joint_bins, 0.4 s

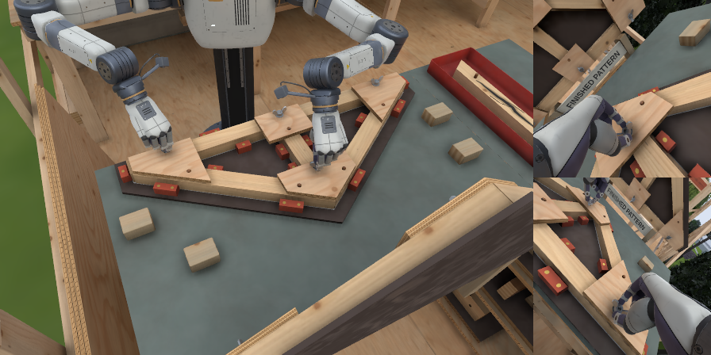R joints 102 56 -98 106 86 -54 18, 572 -191 75, -1 0 -100, 82 58 -1, 5, tips 16 32 124, 15 60 126, 7 44 66, -10 42 59, -22 40 53. L joints 82 40 -71 91 54 -81 53, 663 198 75, 0 0 -100, -100 -8 0, 4, tips 16 -32 124, 16 -58 126, 7 -45 63, -10 -42 56, -22 -41 51. Torso joints 600. Camera 1254 7 817, -60 6 -80, 9 100 1

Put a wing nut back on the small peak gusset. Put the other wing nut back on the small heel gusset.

128 128 128 128 128 128 128 0 128 128 128 128 128 128 128 128 128 128 128 128 128 128 128 128 128 128 128 128 128 128 0 128 128 128 128 128 128 128 128 128 128 128 128 128 128 128 128
